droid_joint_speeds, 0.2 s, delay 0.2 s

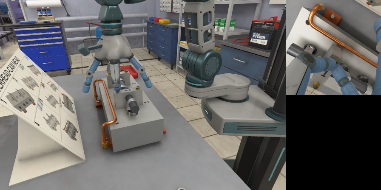R joints -19 -13 5 95 0 80 112, 511 238 179, 0 0 -100, 18 -98 0, 0, tips 0 -7 154, 97 0 156, 0 8 154, -100 0 154. Torso joints 546. Base. Camera 386 738 413, 8 -88 -47, -100 -8 -3

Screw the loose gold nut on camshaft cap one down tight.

[0.23, -0.32, 0.03, -0.07, -0.05, 0.05, -1.41, 0.89, 0.000, -0.087, 0.039, 0.045, 0.000, -0.034, 0.000, 0.119, 0.060, -0.036, 0.000, -0.032, 0.001, 0.000, 0.000, 0.00]
